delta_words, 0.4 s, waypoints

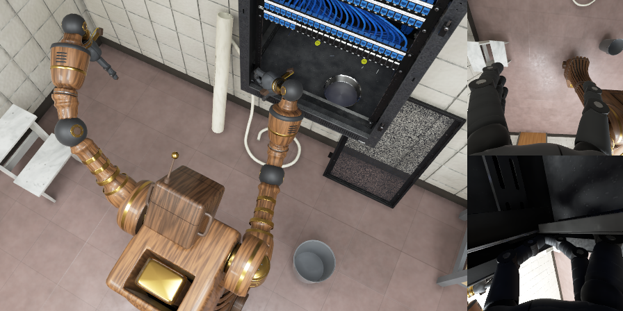R 52 1350 913, -47 62 63, 47 78 -41, 0, tips 0 -8 141, 23 79 145, 0 5 143, -23 88 140. L -549 1265 914, 0 100 0, 88 0 -48, 126, tips 0 76 145, 23 -74 147, 0 -74 147, -23 -74 147. Camera 2676, -3 92 40, 100 3 0

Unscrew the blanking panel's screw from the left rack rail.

R left 9 up 1 away 6 tipaway 0 open 12t500493503i500520488m500509504r500517487 L right 1 tipaway 0
